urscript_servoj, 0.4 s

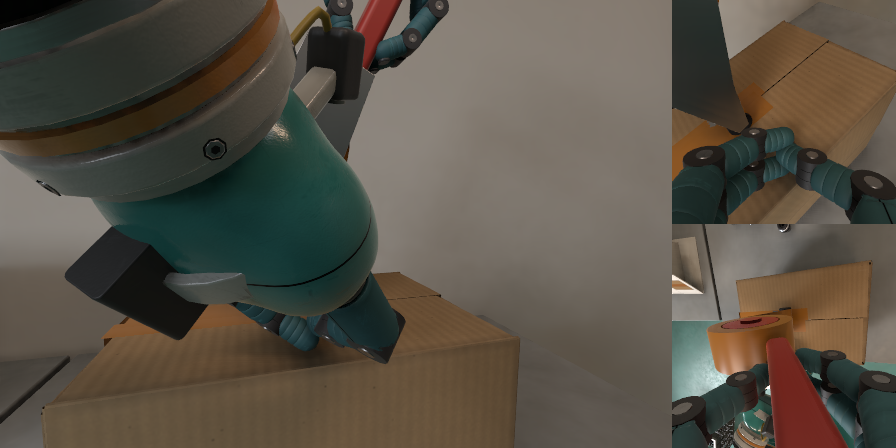R joints 118 81 -71 101 -54 90 -21, 424 -193 411, 8 32 -94, -26 -91 -33, 15, tips 0 -16 144, 12 16 146, -12 17 147. L joints 107 31 -85 133 -143 75 -15, 360 -121 213, 58 -51 -64, -79 -55 -28, 0, tips 0 3 139, 12 -1 142, -12 -2 142. Torso joints 472. Base. Camera 190 -42 288, 88 -47 -9, -47 -88 0
servoj([2.0508, 1.4115, -1.2434, 1.7692, -0.9440, 1.5785, -0.3705]) # right
rq_move(224) # right
set_thumb([0.000, -0.016, 0.144]) # right
set_index([0.012, 0.016, 0.146]) # right
set_middle([-0.012, 0.017, 0.147]) # right
servoj([1.8712, 0.5452, -1.4910, 2.3213, -2.4874, 1.3122, -0.2603]) # left
rq_move(255) # left
set_thumb([0.000, 0.003, 0.139]) # left
set_index([0.012, -0.001, 0.142]) # left
set_middle([-0.012, -0.002, 0.142]) # left
set_torso([0.472])
set_base([0.000, 0.000, 0.0000])

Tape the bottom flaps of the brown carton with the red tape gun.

servoj([2.0003, 1.5296, -1.2229, 1.7947, -0.9217, 1.6027, -0.4598]) # right
rq_move(254) # right
set_thumb([0.000, 0.014, 0.129]) # right
set_index([0.012, -0.007, 0.135]) # right
set_middle([-0.012, -0.011, 0.133]) # right
servoj([1.8586, 0.5338, -1.4989, 2.3107, -2.4932, 1.3104, -0.2553]) # left
rq_move(239) # left
set_thumb([0.000, 0.013, 0.145]) # left
set_index([0.012, -0.012, 0.146]) # left
set_middle([-0.012, -0.012, 0.147]) # left
